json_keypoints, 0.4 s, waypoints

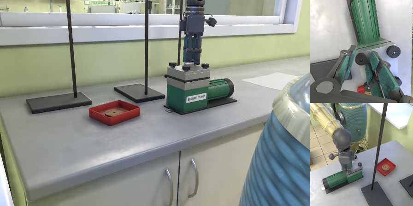R 733 -344 168, 1 0 -100, -86 51 0, 32. Camera 33 302 320, 77 -54 -32, -57 -82 2
{"arm": {"points": [732.0, -344.2, 288.2, 755.2, -357.6, 168.3, 710.2, -330.8, 168.0]}}

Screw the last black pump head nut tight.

{"arm": {"points": [732.8, -345.5, 303.6, 759.5, -344.7, 183.7, 707.2, -345.4, 183.5]}}
